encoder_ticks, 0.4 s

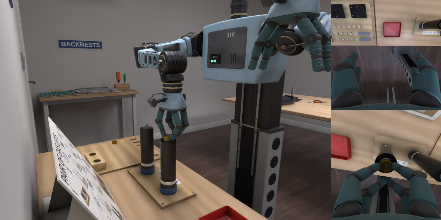R joints 80 4 -93 87 80 -86 162, 400 74 196, -1 -1 -100, 21 -98 0, 20, tips 18 -18 129, 19 18 131, -19 4 130, -19 -5 130. L joints -38 87 67 126 106 -115 127, 321 372 412, 0 0 -100, 0 -100 0, 112, tips 19 66 131, 19 -66 131, -19 -66 131, -19 66 131. Torso joints 775. Base. Camera 758 632 416, -50 -84 -21, -86 51 0
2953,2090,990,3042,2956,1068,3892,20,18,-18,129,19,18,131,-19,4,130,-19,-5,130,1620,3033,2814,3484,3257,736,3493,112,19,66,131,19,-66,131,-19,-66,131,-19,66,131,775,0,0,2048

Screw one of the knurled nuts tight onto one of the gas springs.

2947,2088,998,3041,2948,1062,3992,5,18,13,112,19,-29,94,-19,-36,90,-19,36,90,1620,3032,2815,3485,3257,736,3493,112,19,66,131,19,-66,131,-19,-66,131,-19,66,131,775,0,0,2048
